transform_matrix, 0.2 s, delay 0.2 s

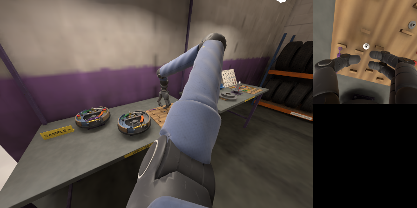R 232 -1017 61, 0 1 -100, -86 51 1, 20, tips 0 -23 159, 15 21 160, -15 20 160. Base. Head -76 27. Camera 73 -99 576, 22 -86 -46, -97 -24 0
matrix: -0.514 -0.858 0.000 0.232 -0.858 0.514 0.010 -1.017 -0.008 0.005 -1.000 0.061; gripper: 0.020; thumb: 0.000 -0.023 0.159; index: 0.015 0.021 0.160; middle: -0.015 0.020 0.160
base: 0.000 0.000 0.000
head: -1.324 0.468

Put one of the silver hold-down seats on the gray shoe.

matrix: -0.555 -0.832 -0.005 0.221 -0.832 0.555 -0.001 -1.031 0.004 0.004 -1.000 0.039; gripper: 0.021; index: 0.015 0.020 0.160
